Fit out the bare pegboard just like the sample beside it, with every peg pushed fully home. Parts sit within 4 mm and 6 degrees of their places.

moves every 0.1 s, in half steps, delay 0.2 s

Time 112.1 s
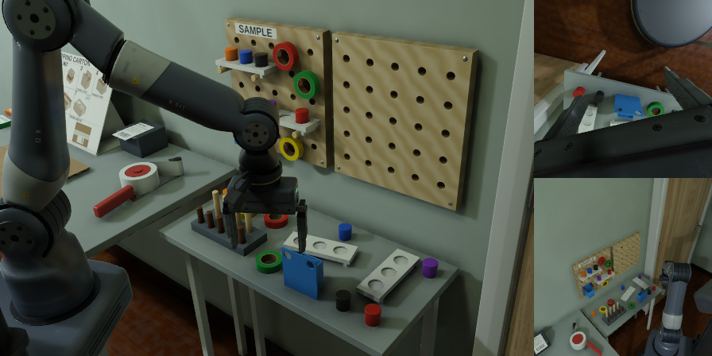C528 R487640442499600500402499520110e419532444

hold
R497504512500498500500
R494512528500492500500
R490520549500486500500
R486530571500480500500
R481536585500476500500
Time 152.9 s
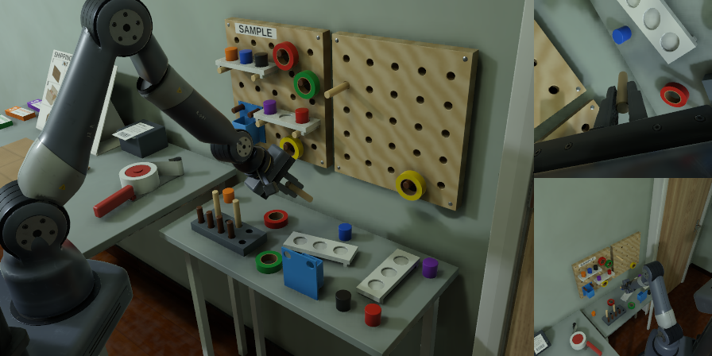C528 R505658521557571540436570468015e434545474

R558462475526496476500
R560460473526494476500
R559458471528492478500
R559458471528492478500
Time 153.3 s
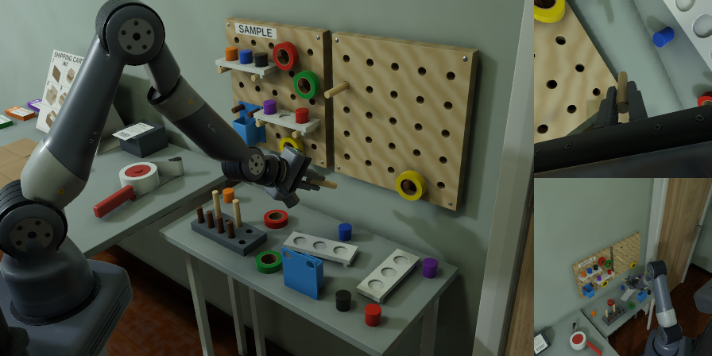C528 R516651517567553552449584480015e440548468

R559456469528492478500
R559458469526490478500
R557458469526490478500
R552460472524492482500
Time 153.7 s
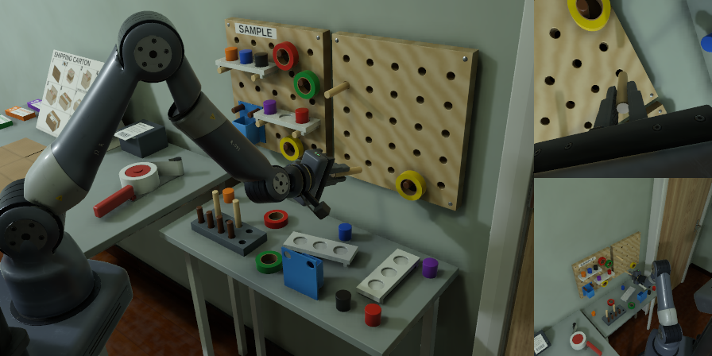C528 R530642511571529564464593496015e449553461

R542468479519494486500
R527478488513496489500
R512488495
R502496496502500498500
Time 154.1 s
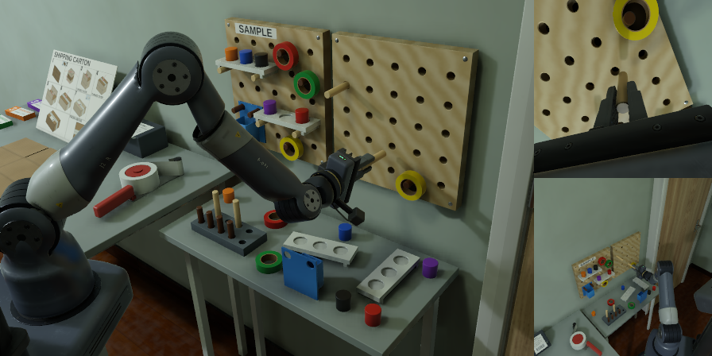C528 R543633504568505573479597514015e457560455

hold
hold
hold
hold
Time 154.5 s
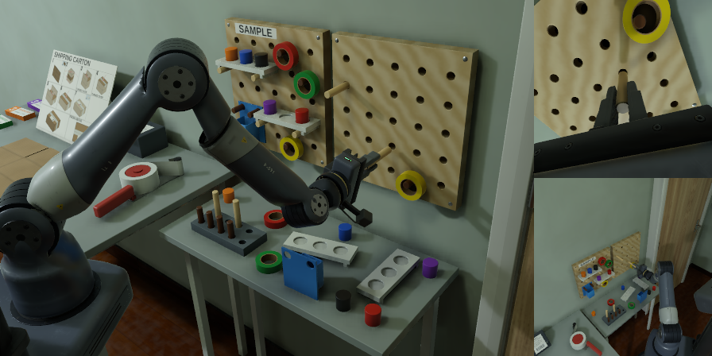C528 R545632503568500574481597517015e458562454

R498498502
R498498504
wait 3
R507498509502500500500
R515498517
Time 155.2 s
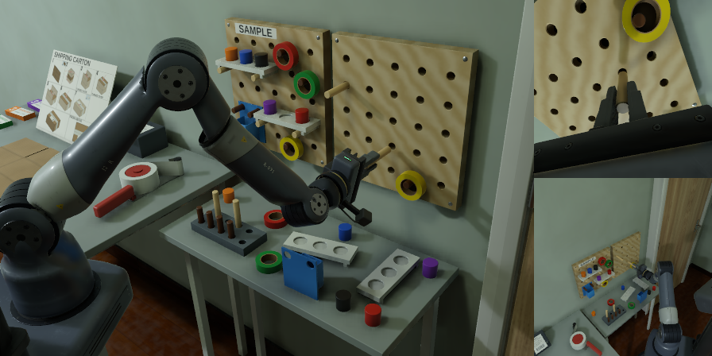C528 R545632504568501574481597517015e458562454

R518498520502500500500
R516498519
R516498519
R516498521
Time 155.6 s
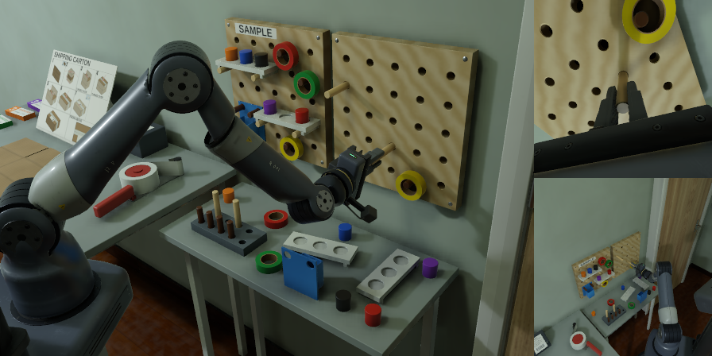C528 R548632507568500574481596518015e459564456

R518498522
R518498522
R513498515
hold
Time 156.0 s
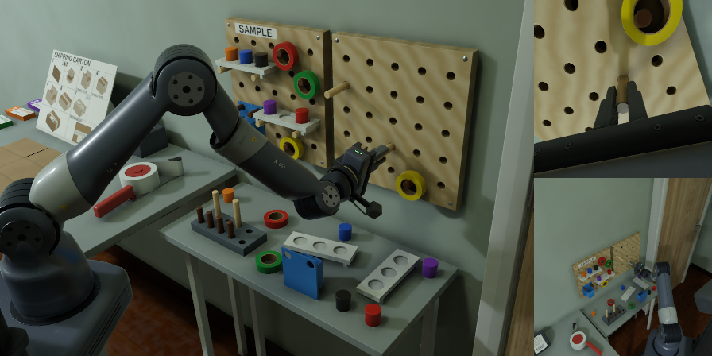C528 R551632511568500574481596518015e460566458

hold
R503498506
R500498502500500500511
hold
hold
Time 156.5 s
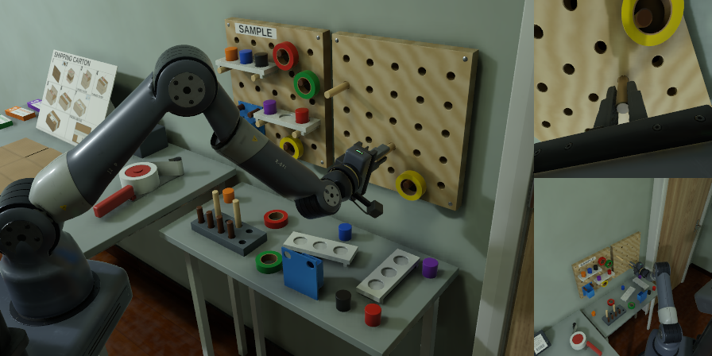C528 R551632511568500574481596518015e461566458

hold
R494498498
R483498485
R468498469
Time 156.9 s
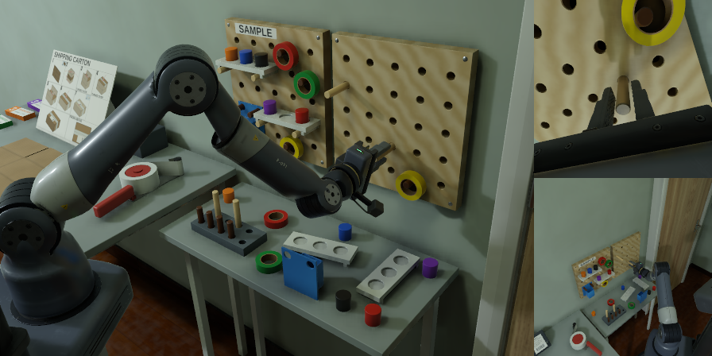C528 R552632511568500574481596518026e461566458

R459498459
R455500460498502502500
R449510480491504507500
R446520502483504513500
